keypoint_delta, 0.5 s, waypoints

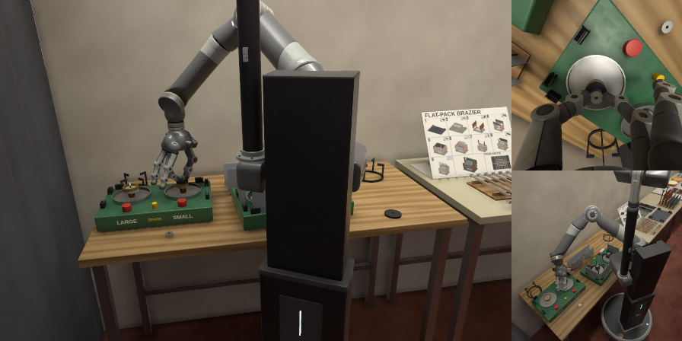R -295 519 1326, -1 100 0, -69 -1 -73, 19, tips 0 -23 175, 30 103 173, 0 19 177, -30 99 174. Base. Camera 656, -1 36 93, 100 3 0

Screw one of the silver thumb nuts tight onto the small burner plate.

R499500500499500466505501535t500511496i500495502m500485494r500496502 B500500500
